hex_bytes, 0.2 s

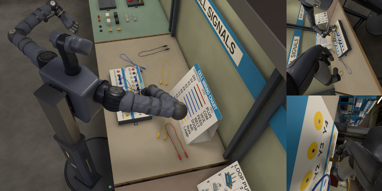R -114 1323 953, -71 59 39, -50 -2 -87, 0, tips 15 35 106, 18 56 109, 7 45 62, -10 43 56, -22 42 51. L -446 1094 1404, 52 82 23, -45 3 89, 13, tips 18 -28 107, 17 -67 108, 6 -43 75, -10 -40 66, -22 -39 60. Base. Camera 1385, 1 79 61, 100 -1 0

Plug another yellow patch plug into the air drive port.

7F18197F97E880F824FFF800800800800800800800800800800800800800800800800800800800800800DE1800800800800800800800800800800800800800800800800800800
